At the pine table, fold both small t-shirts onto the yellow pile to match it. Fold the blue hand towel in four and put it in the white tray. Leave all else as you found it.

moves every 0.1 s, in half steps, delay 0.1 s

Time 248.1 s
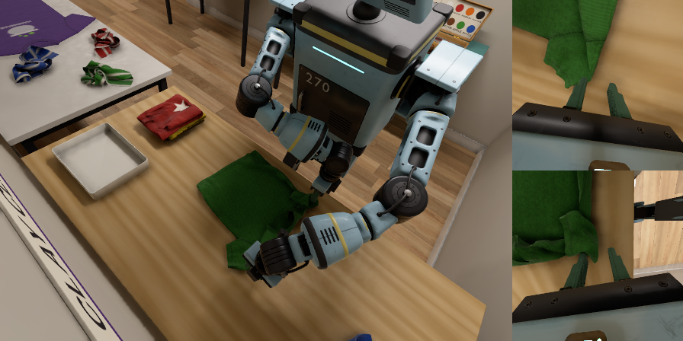C551 R571697384496600503562500579037e508622417 L518702315486598513572519433036e595625334

R491468508 L521470492492500489500
R490466510 L521464494492500491500
R490466510 L522464496492500491500
R490466510 L522464496494500491500
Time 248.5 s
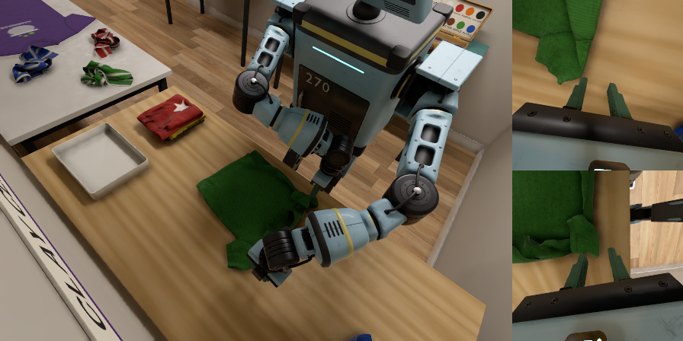C551 R569691385496600503562500579037e504618417 L522696313492599507572511432036e598620331

R486468511 L522464496494498493500
R471480526500498498500 L524474499497492495500
R452492544500494498500 L526486505499484496500
R441498553500494500500 L526492509500480498500
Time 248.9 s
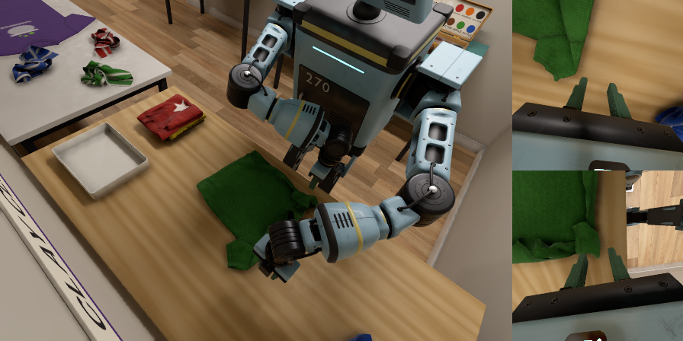C551 R564685390496600503561500579037e496615421 L527690313496600503576505435036e603617329

R439498553500494500500e436484537 L526492509500478498500
R441498553500494498500e437484541 L526492509500478498500
R441498553500494498500 L526492509500480498500
R442500555500494500500 L526492509500480500500e529488490
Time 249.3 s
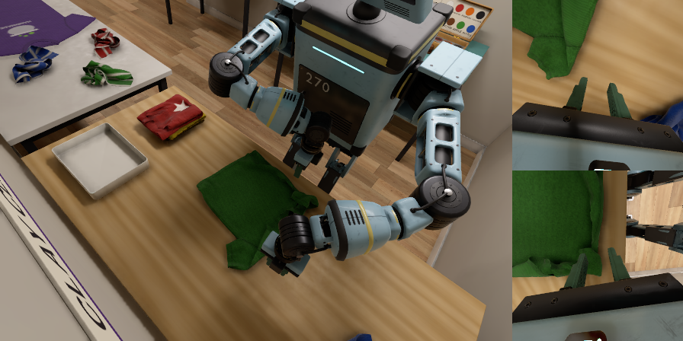C551 R552685401497600502557500582037e482612430 L533688315497600502585504448036e609615327

R441498553500494500500 L526490509500478500500
R441498553500494500500 L526492509502478498500
R441498553502492500500 L528492509502480498500
R441498553502492498500 L528492509500480498500
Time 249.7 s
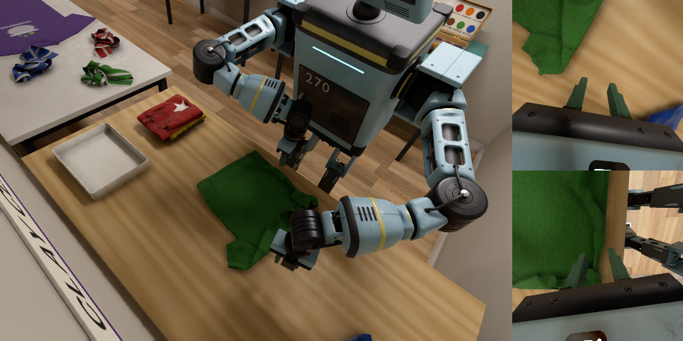C551 R539684413497600501553500585037e470610442 L539686317497600502592503462036e616613325

R441498553500494498500 L526492509500478498500
R441498553500494500500e454480575 L526492509500478498500
R441498553500494500500e459478578 L526490509500480498500
R441498553500494500500e462480583 L528492507500480498500
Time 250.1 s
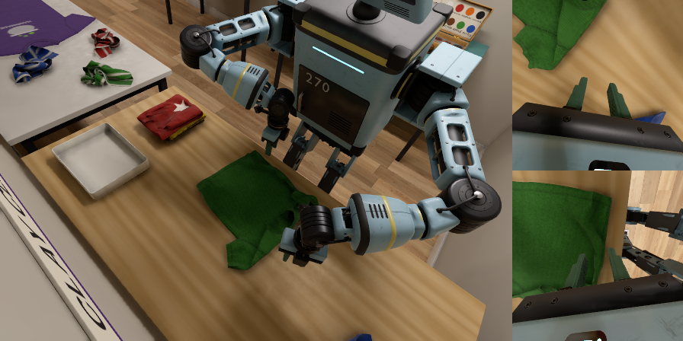C551 R526684424498600501548500588037e460606459 L544684319498600500597502477036e621612324

R442500555500494498500e465484591 L528494509502480498500
R441498553500494498500 L526490509500480498500
R441496553500494500500 L526490509500478498500
R441498553500494500500 L526490509500478498500
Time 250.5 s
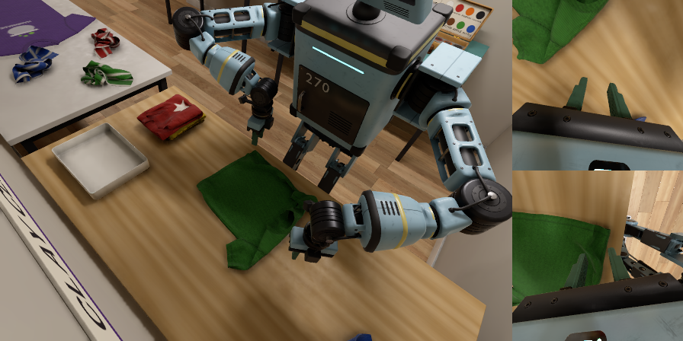C551 R514683436500600500544500590037e454603480 L550683320499600500600501492036e627611324

R441498553500494500500 L526492509500478498500
R441498553500494498500 L526492509500480498500
R443500548500494500500e506484601 L526494507502482500500
R465500530 L515496505502488500500
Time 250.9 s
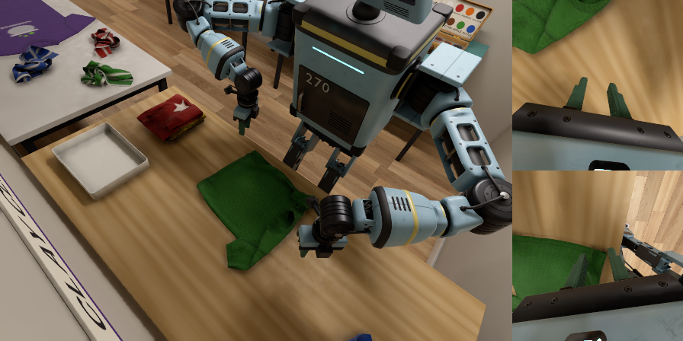C551 R501683447500600500540500591037e454600503 L556681322500600500600500508036e632611324

R487500509
R498500498502500500500
hold
R500500500500500500500
